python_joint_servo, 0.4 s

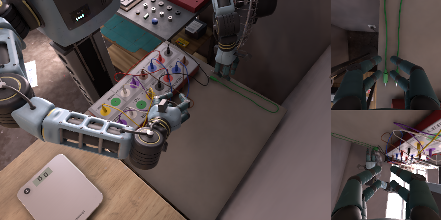R joints 92 32 -103 61 -22 78 -15, 533 -65 196, -30 81 -50, -90 -42 -15, 18, tips 19 -17 131, 19 17 131, -19 17 131, -19 -17 131. L joints 81 50 -96 92 -106 69 -41, 548 245 35, 20 1 -98, 5 -100 0, 17, tips 19 17 131, 19 -16 131, -19 -16 131, -19 17 131. Torso joints 731. Base. Camera 745 -328 751, -34 35 -87, 77 64 -4
right.servo_j([1.598, 0.560, -1.806, 1.058, -0.375, 1.366, -0.264])
right.gripper.move(0.018)
right.move_thumb(0.019, -0.017, 0.131)
right.move_index(0.019, 0.017, 0.131)
right.move_middle(-0.019, 0.017, 0.131)
right.move_ring(-0.019, -0.017, 0.131)
left.servo_j([1.412, 0.865, -1.683, 1.609, -1.845, 1.201, -0.711])
left.gripper.move(0.017)
left.move_thumb(0.019, 0.017, 0.131)
left.move_index(0.019, -0.016, 0.131)
left.move_middle(-0.019, -0.016, 0.131)
left.move_ring(-0.019, 0.017, 0.131)
torso.move(0.731)
base.move(0.000, 0.000, 0.000)

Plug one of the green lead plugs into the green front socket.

right.move_index(0.019, 0.018, 0.131)
right.move_middle(-0.019, 0.016, 0.131)
left.servo_j([1.389, 0.886, -1.696, 1.651, -1.876, 1.178, -0.679])
left.gripper.move(0.018)
left.move_index(0.019, -0.017, 0.131)
left.move_middle(-0.019, -0.017, 0.131)
